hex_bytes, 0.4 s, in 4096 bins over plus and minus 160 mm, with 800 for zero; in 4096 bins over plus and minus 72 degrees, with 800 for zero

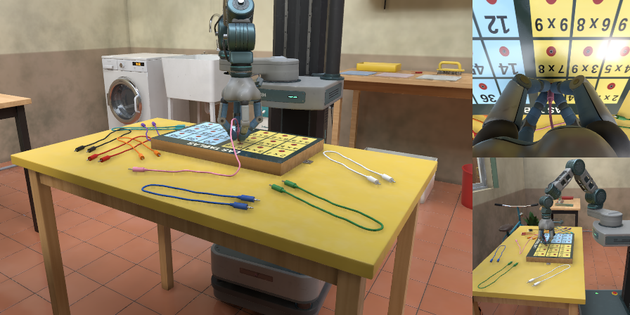R 11 287 1106, 0 100 -1, 19 -1 -98, 12, tips 0 -15 155, 10 0 153, 0 16 156, -18 0 157. Base. Camera 349, 0 31 95, 100 1 0

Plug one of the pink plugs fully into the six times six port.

800800800800800800FFF80087B7C874780079D8007497A18AF80079F800800800
